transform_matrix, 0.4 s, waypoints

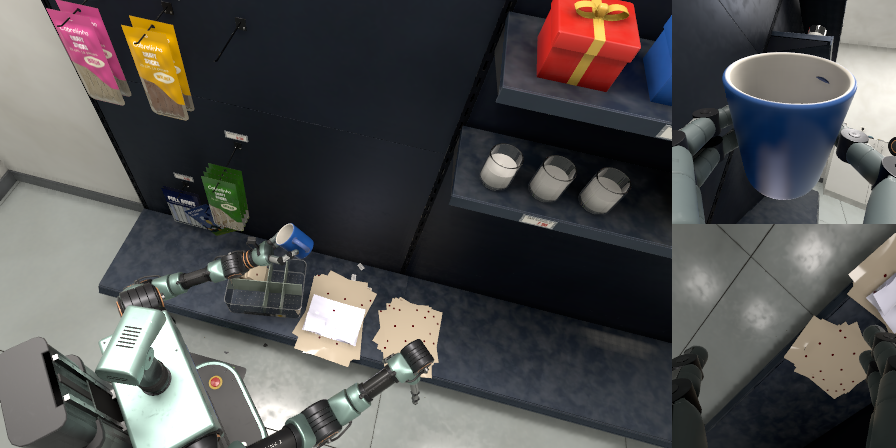R 656 -237 515, 0 0 -100, 0 100 0, 126, tips 0 -75 146, 12 74 147, -12 74 147. L 547 261 701, 82 -32 47, -47 -85 24, 69, tips 0 45 145, 12 -42 146, -12 -41 146. Camera 206 -414 1989, 32 44 -84, 86 -51 6
right matrix: -1.000 -0.001 -0.003 0.656 -0.001 1.000 -0.003 -0.237 0.003 -0.003 -1.000 0.515; gripper: 0.126; thumb: 0.000 -0.075 0.146; index: 0.012 0.074 0.147; middle: -0.012 0.074 0.147
left matrix: -0.326 -0.466 0.823 0.547 0.416 -0.852 -0.318 0.261 0.849 0.238 0.471 0.701; gripper: 0.069; thumb: 0.000 0.045 0.145; index: 0.012 -0.042 0.146; middle: -0.012 -0.041 0.146

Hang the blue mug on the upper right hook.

right matrix: -1.000 -0.001 -0.001 0.656 -0.001 1.000 -0.001 -0.237 0.001 -0.001 -1.000 0.515
left matrix: -0.368 -0.462 0.807 0.575 0.482 -0.837 -0.260 0.250 0.795 0.293 0.530 0.842; gripper: 0.054; thumb: 0.000 0.006 0.135; index: 0.012 -0.011 0.140; middle: -0.012 -0.010 0.139
